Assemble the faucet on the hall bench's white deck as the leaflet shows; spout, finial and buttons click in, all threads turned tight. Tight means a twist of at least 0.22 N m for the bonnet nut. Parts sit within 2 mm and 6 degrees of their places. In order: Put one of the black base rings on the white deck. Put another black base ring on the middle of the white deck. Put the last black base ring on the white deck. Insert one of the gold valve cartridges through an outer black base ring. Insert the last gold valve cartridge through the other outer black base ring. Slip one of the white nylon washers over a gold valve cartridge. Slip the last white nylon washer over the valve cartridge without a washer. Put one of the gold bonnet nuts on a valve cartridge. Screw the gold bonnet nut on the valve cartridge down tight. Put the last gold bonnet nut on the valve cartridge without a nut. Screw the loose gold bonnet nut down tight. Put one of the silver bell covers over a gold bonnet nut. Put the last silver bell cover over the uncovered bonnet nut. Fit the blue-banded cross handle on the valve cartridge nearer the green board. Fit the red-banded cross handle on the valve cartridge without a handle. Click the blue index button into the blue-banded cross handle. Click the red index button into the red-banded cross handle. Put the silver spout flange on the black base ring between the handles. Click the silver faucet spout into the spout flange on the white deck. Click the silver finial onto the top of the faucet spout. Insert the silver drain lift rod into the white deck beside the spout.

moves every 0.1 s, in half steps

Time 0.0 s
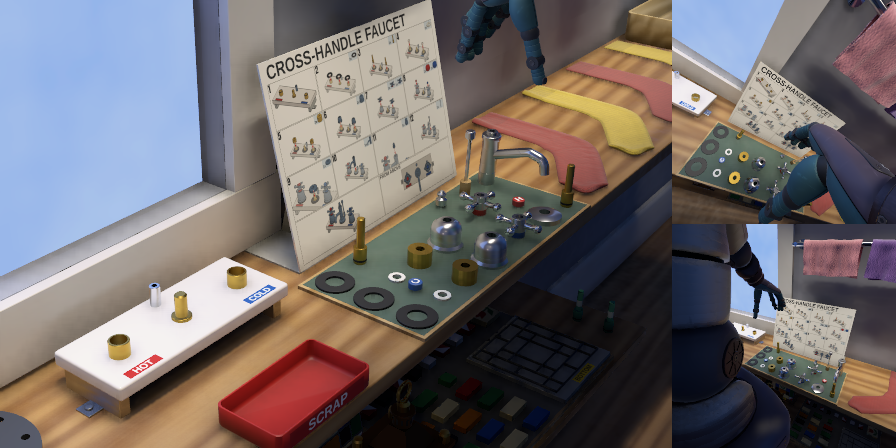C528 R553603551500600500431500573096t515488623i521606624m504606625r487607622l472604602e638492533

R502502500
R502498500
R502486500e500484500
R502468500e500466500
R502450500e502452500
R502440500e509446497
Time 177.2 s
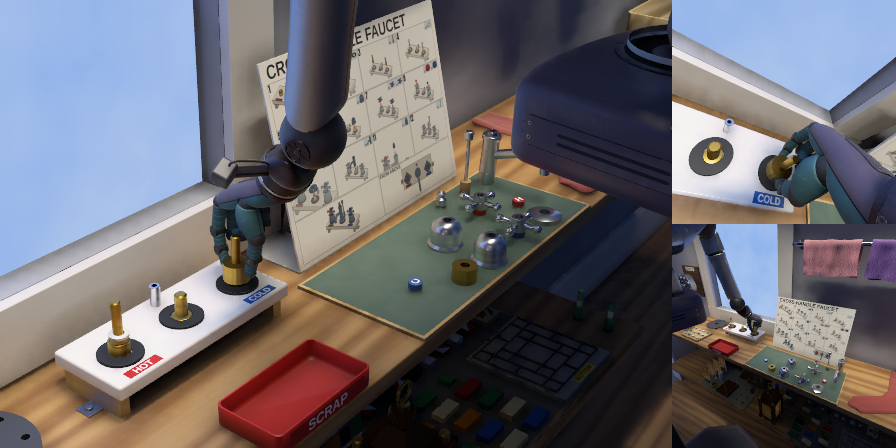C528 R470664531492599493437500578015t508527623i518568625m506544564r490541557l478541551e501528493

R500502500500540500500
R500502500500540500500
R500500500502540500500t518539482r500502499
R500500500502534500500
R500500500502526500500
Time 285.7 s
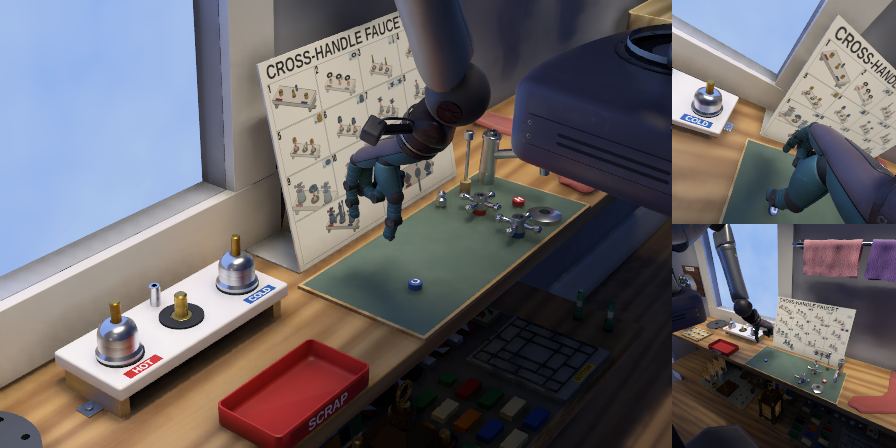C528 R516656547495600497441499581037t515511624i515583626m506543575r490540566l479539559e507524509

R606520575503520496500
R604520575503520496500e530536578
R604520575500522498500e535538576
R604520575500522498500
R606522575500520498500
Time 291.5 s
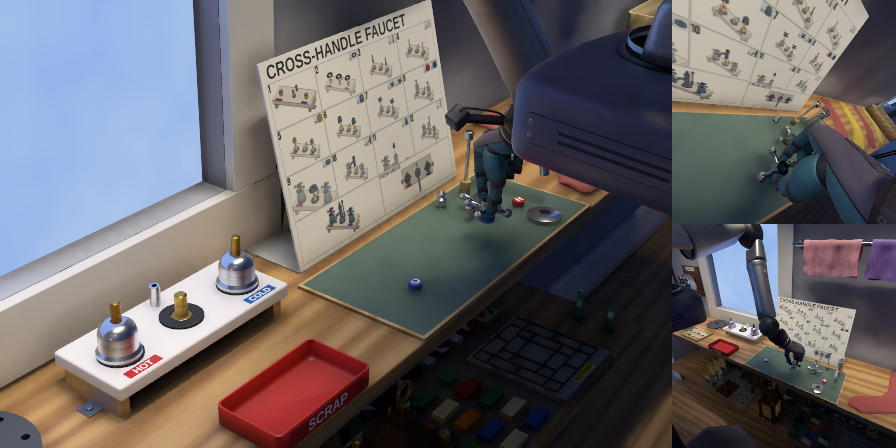C528 R555664578499600500482500598007t515530624i516561625m506544566r490541558l478541552e522538537

R387468434500502500500m500501498r500501498
R385470433
R387470434500502500500e442454382
R387470434500502500500m500501499r500502499l500501499e449458375
R387468434e459460372
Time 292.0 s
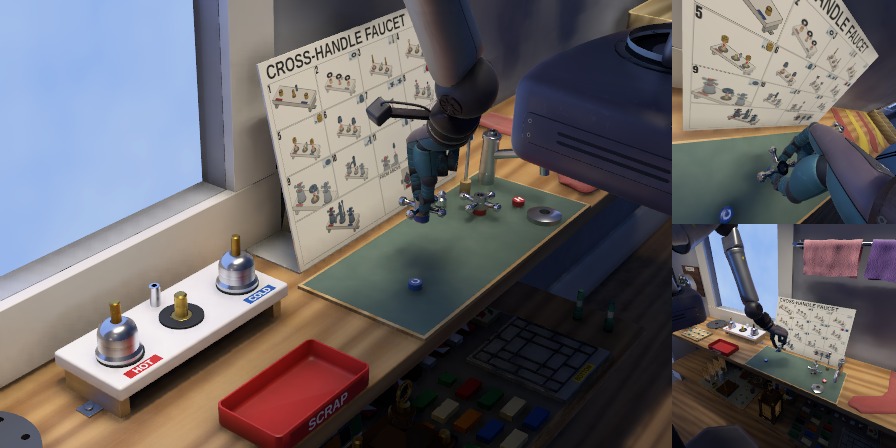C528 R530657564500600500483500599008t515530624i516561625m507545563r490542556l478541551e508527513

R387468436500502500500e468464367
R387468436e475470360
R387470436498502500500
R385470433
R387470436500504500500
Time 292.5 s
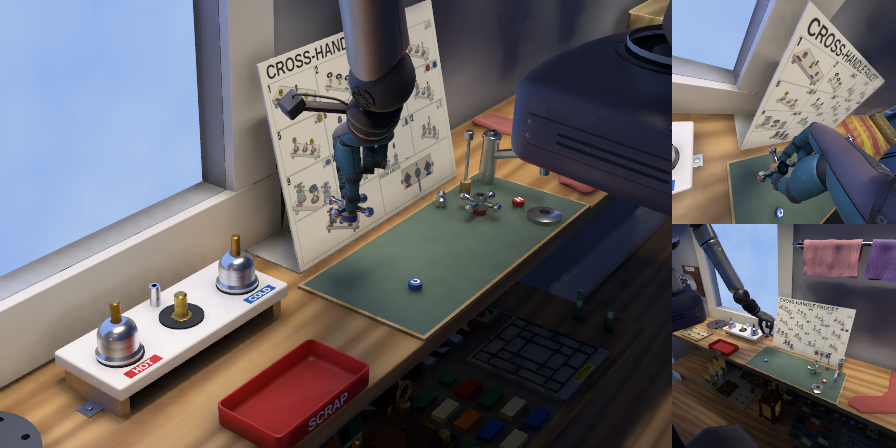C528 R504650550500600499485501599008t515530624i516561625m507545563r490543556l478542550e502521483

R387468436
R389468436
R393470437500502502500
R405476445
R420484453
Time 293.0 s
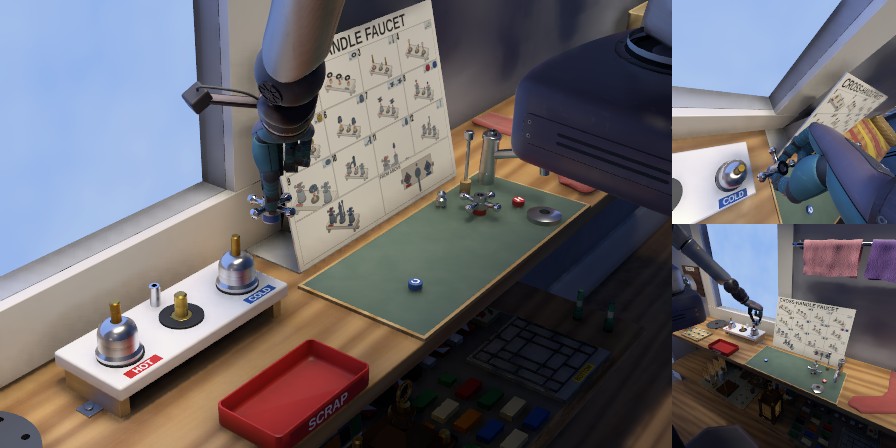C528 R479643536499600499487501599008t515530624i516561625m507545563r490543556l478542550e504526453

R441496466
R459508477
R480512489
R493512495
hold
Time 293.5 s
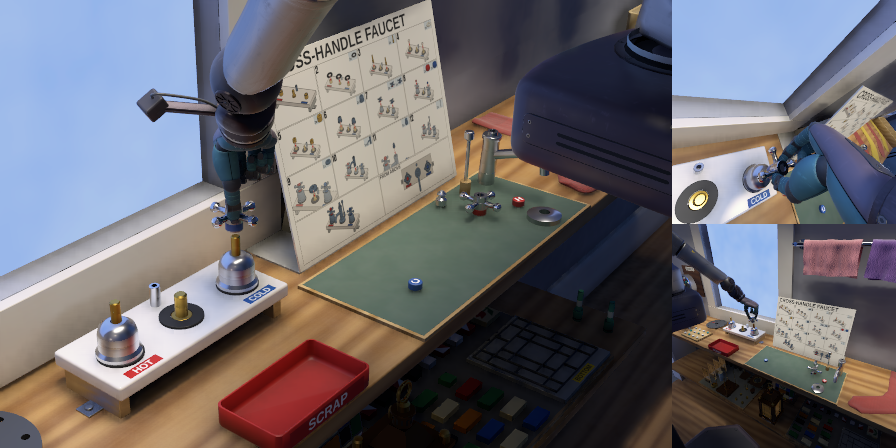C528 R470644531499600499487500599008t515530624i516561625m507545563r490543556l478542550e505533445

hold
R502502502500502500500
hold
R502500500
hold
hold
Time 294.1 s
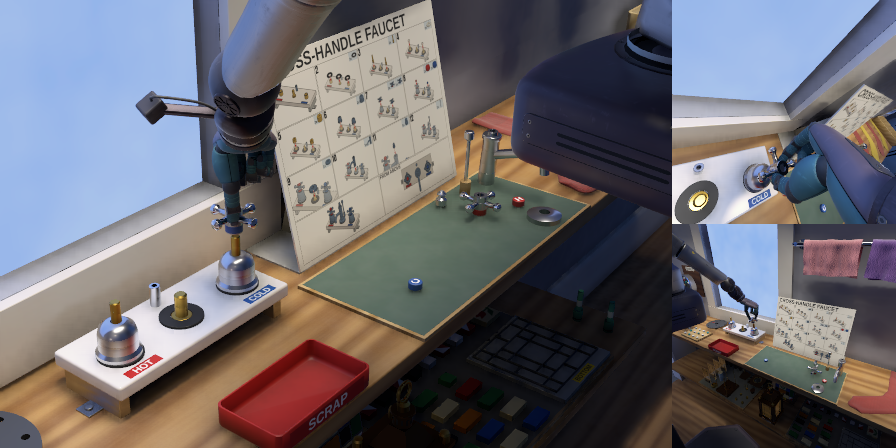C528 R470644531500600500488500599008t515530624i516561625m507545563r490543556l478542550e505533445

hold
hold
R504500503
hold
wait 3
R502504502502502498500
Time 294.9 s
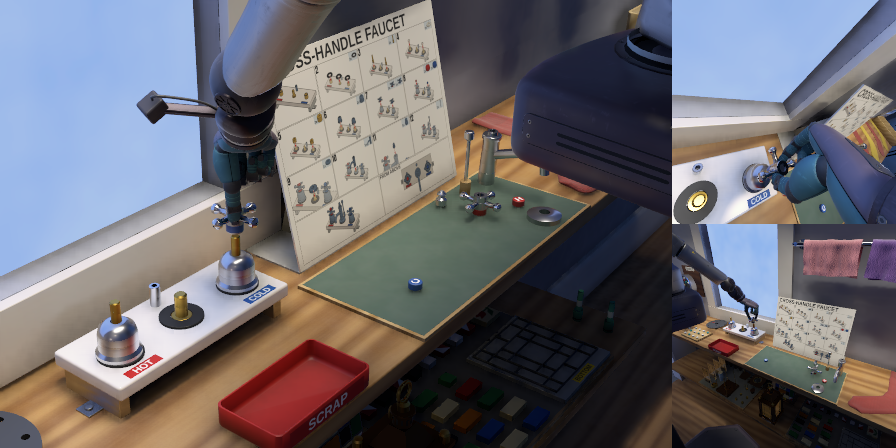C528 R470644531500600500488500599008t515530624i516561625m507545563r490543556l478542550e505533445

R502508502507502497500
R502510502
R500512500
R502512500
R502514500
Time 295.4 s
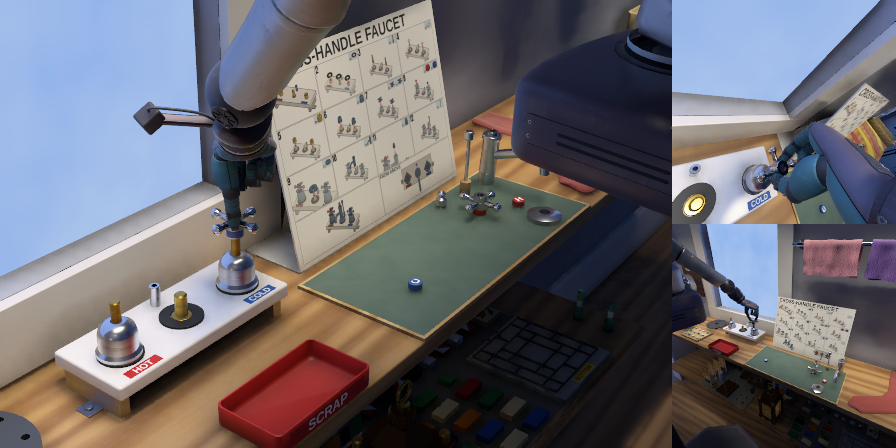C528 R470647531501600502489498599008t515530624i516561625m507545563r490543556l478542550e505538443

R502514500
R502514500
R502514500
R502514500
R502514500
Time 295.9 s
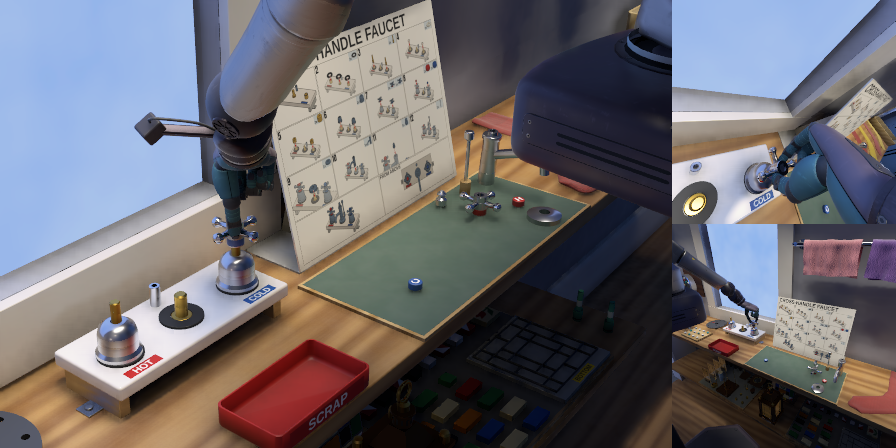C528 R470650531501600502489498599008t515530624i516561625m507545563r490543556l478542550e505541443

R502514500
R502514500
R502514500
R502510500
R502506500
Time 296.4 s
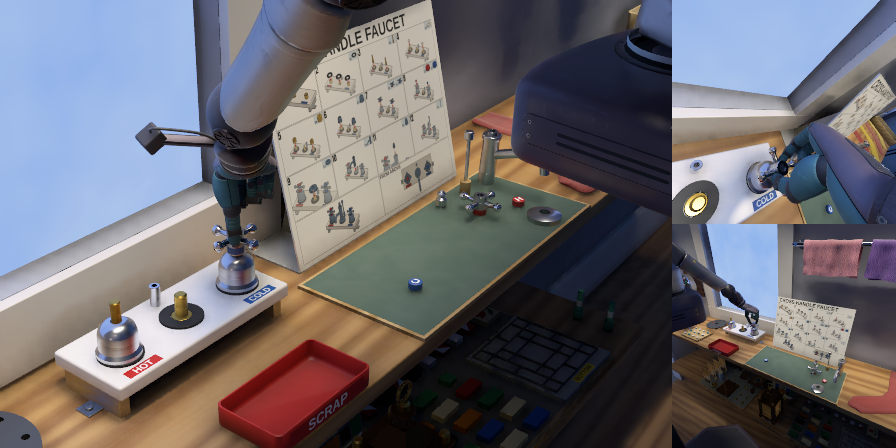C528 R470652531501600502489498599008t515530624i516561625m507545563r490543556l478542550e504543443

hold
R502502500
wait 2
Rt501510497i501490497
Rt500502500i500498500
Rt500498500i500502500
Rt500496500i500504500
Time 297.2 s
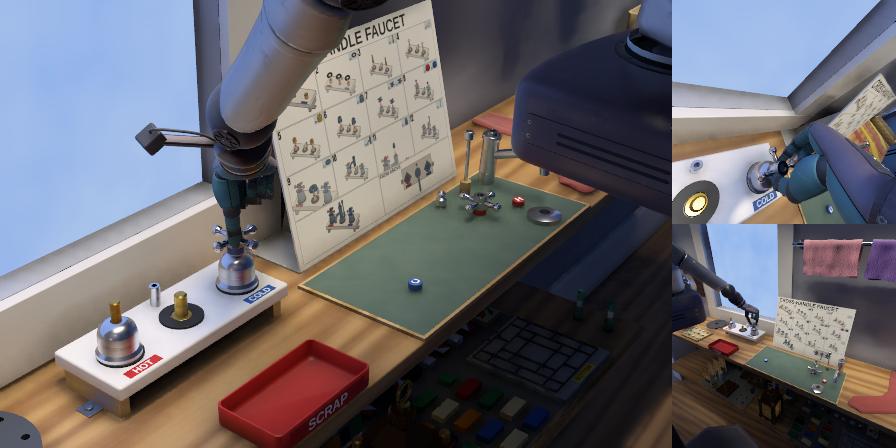C528 R470652531501600502489498599010t515529624i515562626m507545563r490543556l478542550e504543443

Rt500493500i500508500m500500502r500499501l500499501
Ri500508500m500501504r500499502l501497503
Rt500498500i500505500m500499505r500498506l500499504
Rm500500506r500499504l501499506
Rm500499505r500497504l501499505
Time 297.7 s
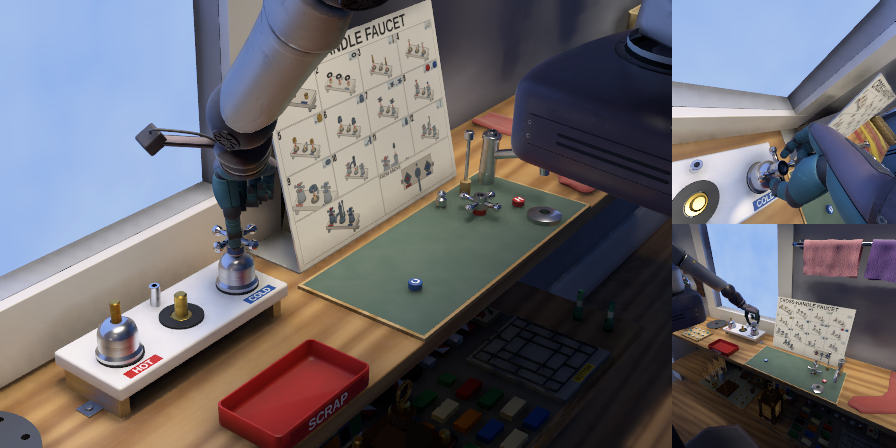C528 R470652531501600502489498599020t515523624i515571626m507545568r490541560l478540555e504543443

R502498500m500499505r500499505l500500503
R502492500m500500502l500500502
R502486500m500500502l500500502
R506478503m500500502
R513468508r500500501
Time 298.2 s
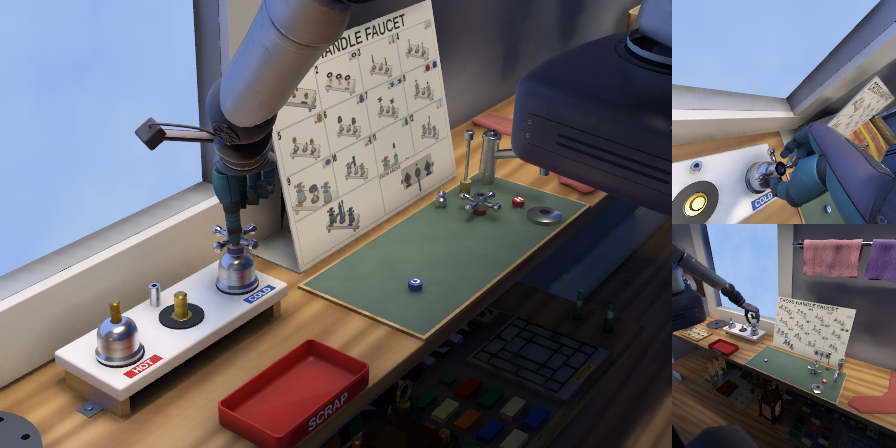C528 R470651531501600502489498599019t515524624i515571626m507544573r490540565l478539559e505541443

R525462520
R546468540m500499500
R570484560
R589500575498502500500
R598514582
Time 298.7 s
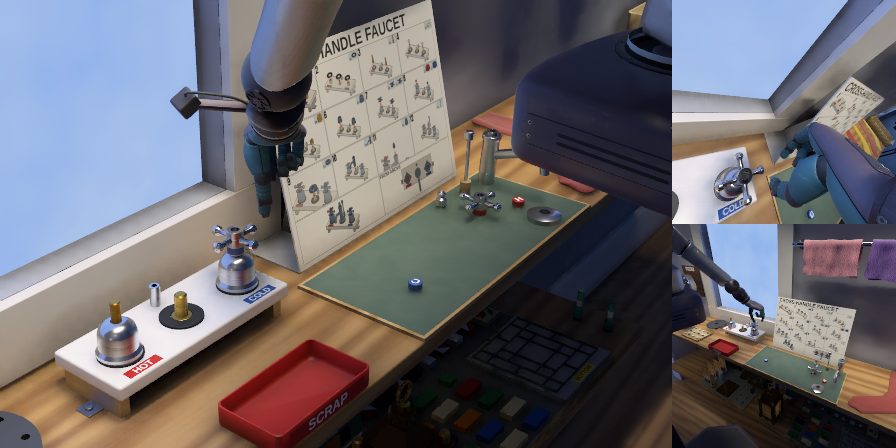C528 R481645541501600502489498599019t515524624i515571626m507543574r490540566l479539560e503530454

R604522585
R604528585
R604530585
R602530585
R604530585
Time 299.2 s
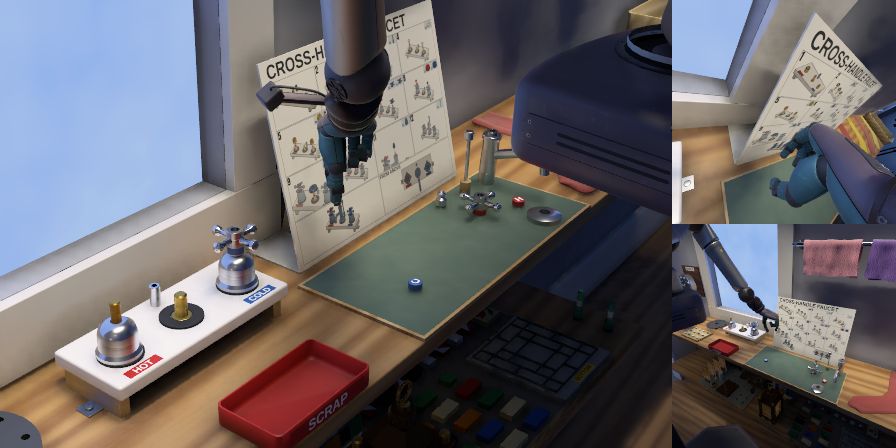C528 R504650559501600502489499599019t515524624i515571626m507543574r490540566l479539560e501524488

R604530583500500502500e533504651
R604530583
R602530583498502502500
R602530585
R602530585
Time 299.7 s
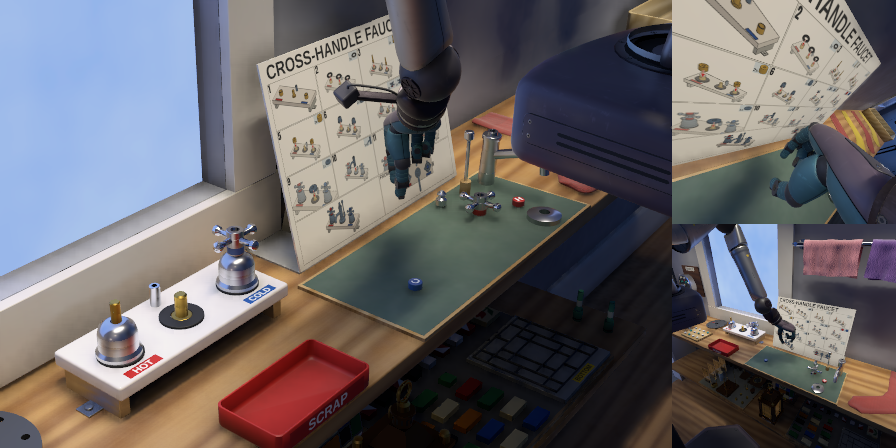C528 R526657578501600501490499599019t515524624i515571626m507543574r490540566l479539560e512526520

R604530585
R602530583
R601530581e586528599
R593530575e582528584
R583528566e574528568
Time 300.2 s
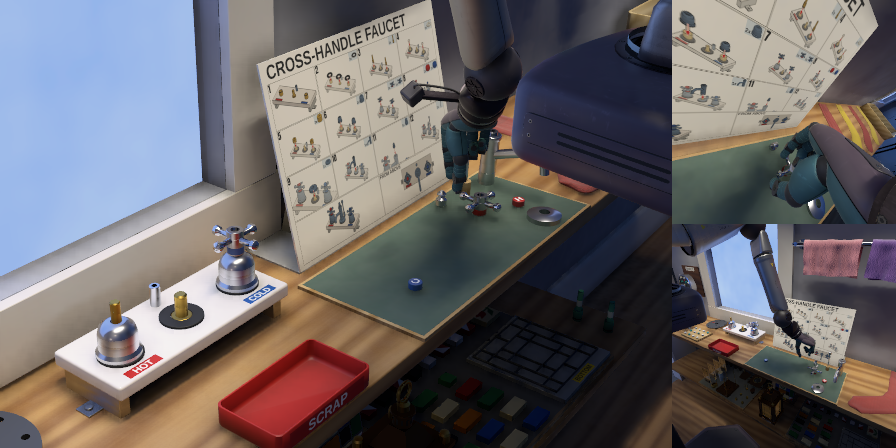C528 R549663596500600500490500599019t515524624i515571626m507543574r490540566l479539560e530532544

R567526553e563524552
R549524538500500502500e549522538
R530522525
R516518513
R507512505
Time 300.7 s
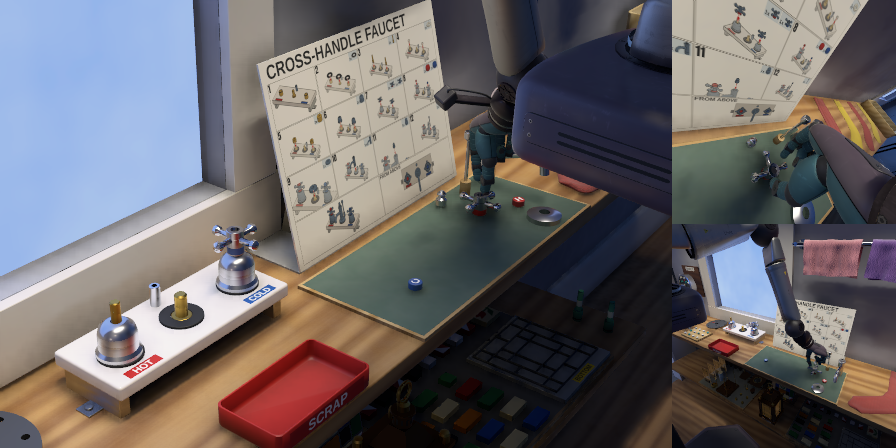C528 R559668605500600500490500599019t515524624i515571626m507543574r490540566l479539560e540537552

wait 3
R500502498
hold
hold
R500502498
hold
hold
R500502498
hold
hold
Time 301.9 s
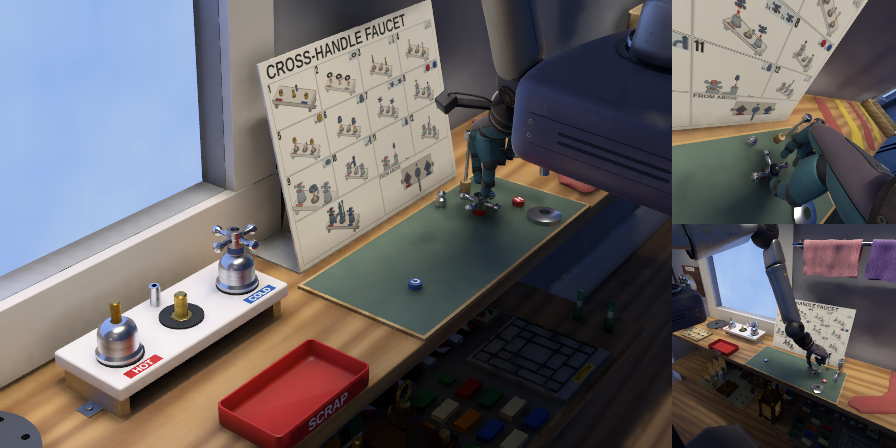C528 R559669605500600500490500599019t515524624i515571626m507543574r490540566l479539560e540538552

R500510498
R498518498498502498500
R498526500
R500528500
R502524498
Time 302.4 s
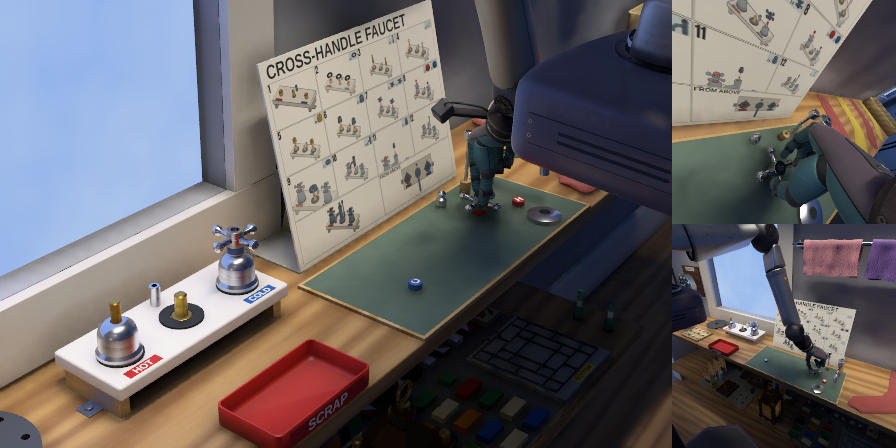C528 R559674605501600499491501600019t515524624i515571626m507543574r490540566l479539560e539541552

R502516498
R500508500
hold
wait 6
Rt500504500i499494499
hold
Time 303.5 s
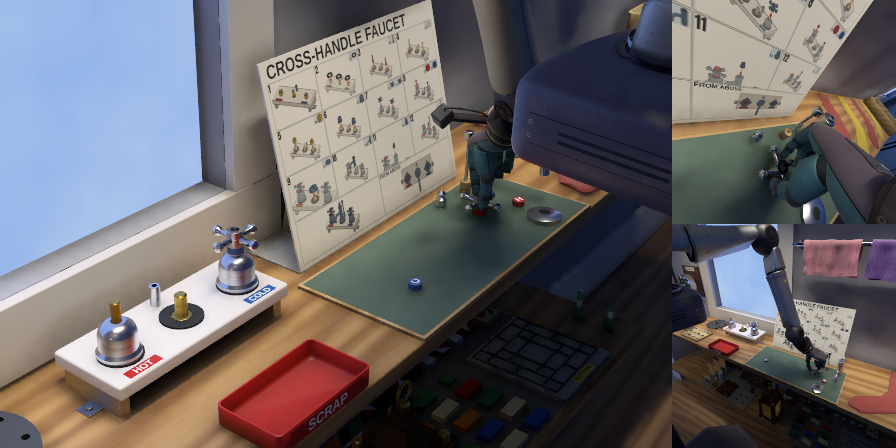C528 R559675605501600499491501600017t515524624i515570626m507543574r490540566l479539560e539543553

Rt500504500i500494500
Rt500504500i500496500
Ri501496500
Rt500503500i500499500
Rt500501500i500497500
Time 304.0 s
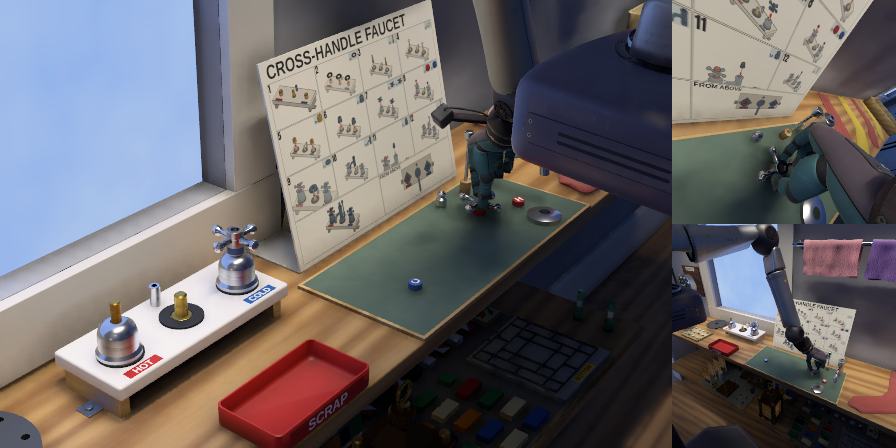C528 R559675605501600499491501600010t515529624i515564626m507543574r490540566l479539560e539543553

Rt501508498i501491498m500500499r500500498l500500499
Rt501514496i502485495m500500497r500500497l501500497
Rt502516495i503484494
R502500500t501517495i503483494m500500497r500500497l501501497
R502496500t501518495m500500497r500500497l501500498
R498486498i502484495m500500497l500500498
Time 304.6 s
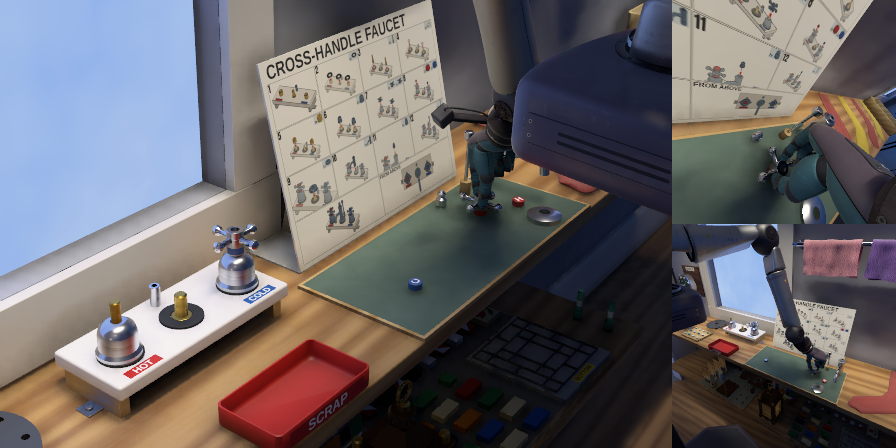C528 R559675605501600499491501600007t515530624i516561625m507543570r491540562l479540556e540543553

R495472493502498500500m500500497r500500497l500500498
R481458481500490500500
R463446464500482500500t502516495i503483494m500500497r499500497l500501498
R442444442500474502500
R425450425500470502500m500500497r500501498l500501498
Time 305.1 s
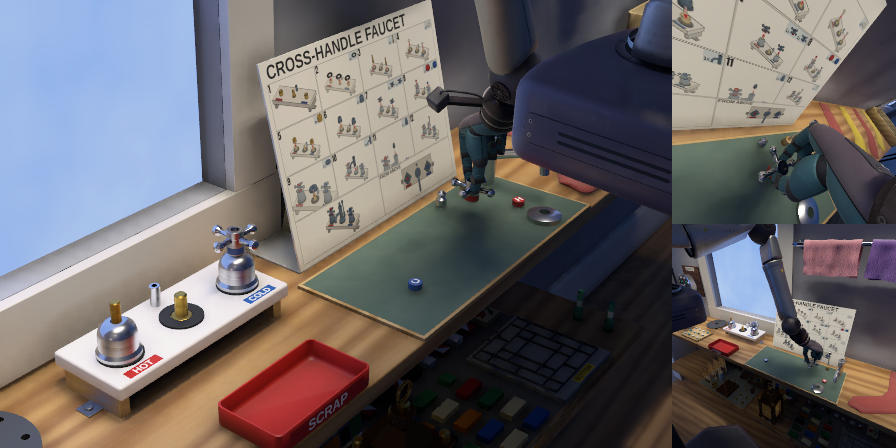C528 R553666600501600500482500598007t515531624i515562626m507543566r490540558l479541553e537534549

R416458416500466500500e446452445
R411466411500466500500
R409470409500466500500m500501499r499501499l500501499
R409474409500466500500
R409474409500466500500
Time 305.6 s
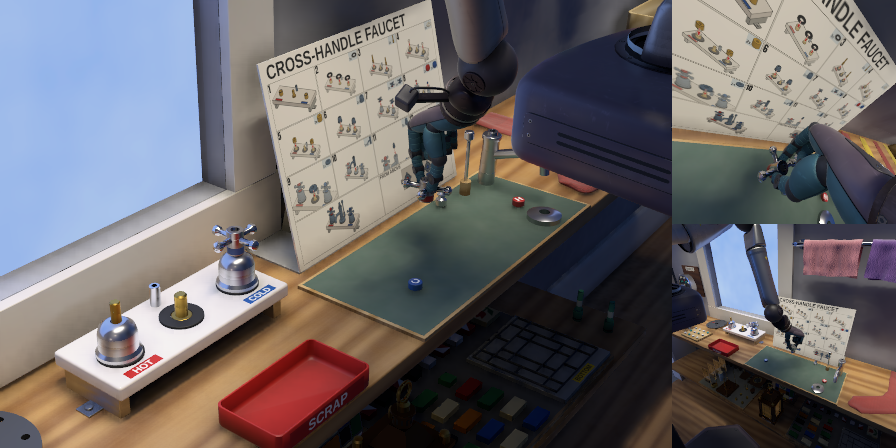C528 R533657580501600500457500590007t515531624i516562626m507544563r490541556l478542551e524524536

R409474411498466500500r500502499
R409474409498466500500e461466429
R409474409498466500500
R409474409500466500500
R409474411500466502500
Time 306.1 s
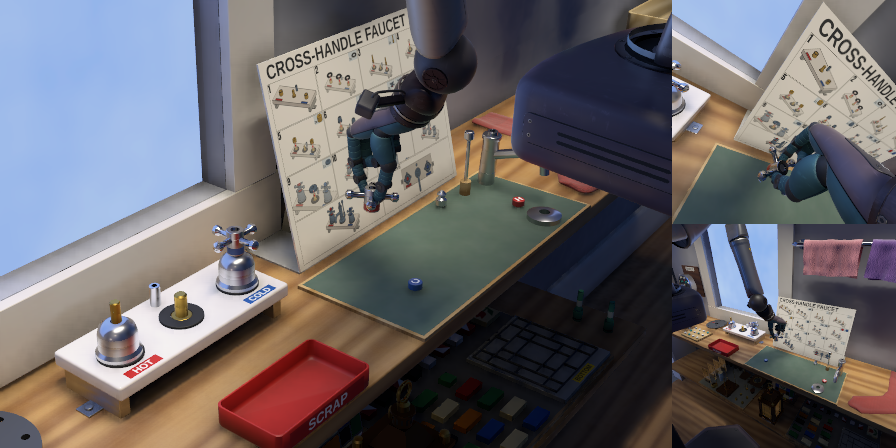C528 R512651561501600500435501576007t515531624i516562626m507544563r490543556l478542551e515517520

R409474411500466502500
R409474409500466500500
R409474409500466500500e485468427
R409474409500466500500
R409474411498466500500
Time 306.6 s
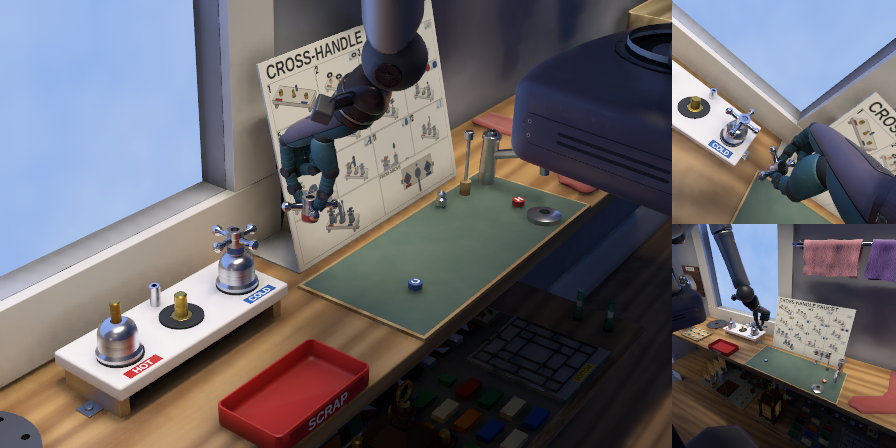C528 R493646543501600500419501559007t515531624i516562626m507544563r490543556l478542551e511510505

R409472411500466500500
R411474411500466500500
R409474409500466502500
R411474411498466502500
R409472409498466502500
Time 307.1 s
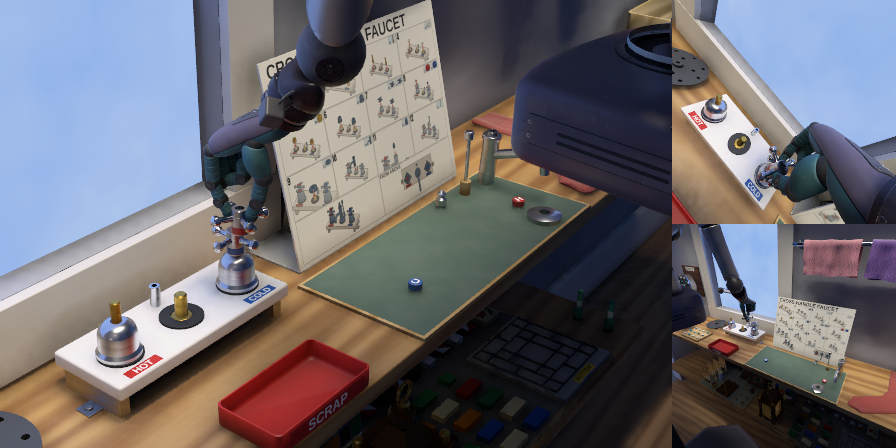C528 R471640521501600500406501533007t515531624i516562626m507544563r490543556l478542551e512504494

R409476411500466500500
R409480409500466500500
R411486411500466500500
R412494413500466500500
R423510423500466502500
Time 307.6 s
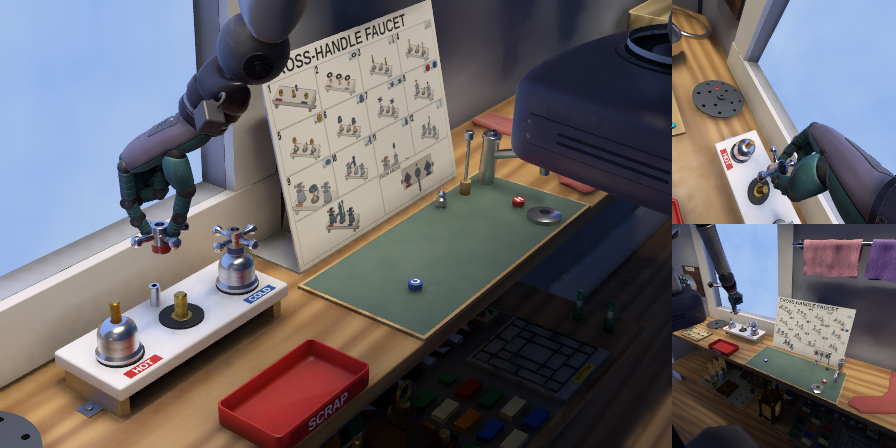C528 R450636501501600501400501507007t515531624i516562626m507544563r490543556l478542551e511504492

R437526437500468502500
R456534457500472502500
R476538474500480500500
R490532488
R499522496
